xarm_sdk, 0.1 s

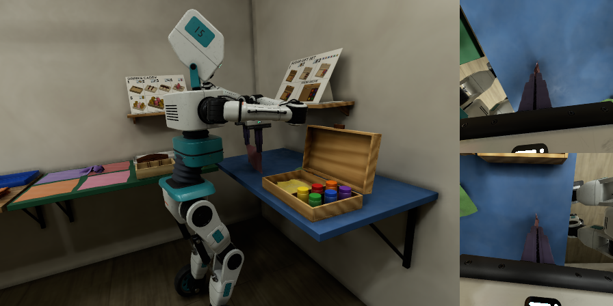R 351 -100 943, 0 0 -100, -95 32 0, 2. L 422 111 943, 1 0 -100, 95 -32 1, 2. Base. Camera -406 -1081 1234, 49 84 -23, 85 -52 -8
right.set_servo_cartesian([351.2, -100.0, 942.8, -179.8, 0.0, -108.6])
right.set_gripper_position(13)
left.set_servo_cartesian([421.9, 111.0, 942.8, 179.6, -0.1, 71.3])
left.set_gripper_position(13)
base.move(0.0, 0.0, 0.0)

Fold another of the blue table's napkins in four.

right.set_servo_cartesian([328.7, -113.6, 942.5, -180.0, -0.2, -105.4])
right.set_gripper_position(8)
left.set_servo_cartesian([387.5, 102.9, 942.9, 180.2, 0.2, 74.6])
left.set_gripper_position(5)
